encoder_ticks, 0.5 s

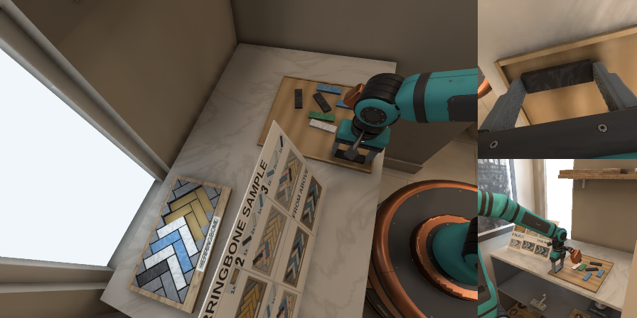R joints 23 -10 132 0 58 78, 461 -168 27, 0 0 -100, 98 -18 0, 80. Base. Camera 623 198 649, 22 -43 -88, -97 -21 -14
2306,1937,3547,2046,2710,2931,80,0,0,2048

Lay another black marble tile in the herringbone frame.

2305,1935,3520,2047,2739,2938,70,0,0,2048
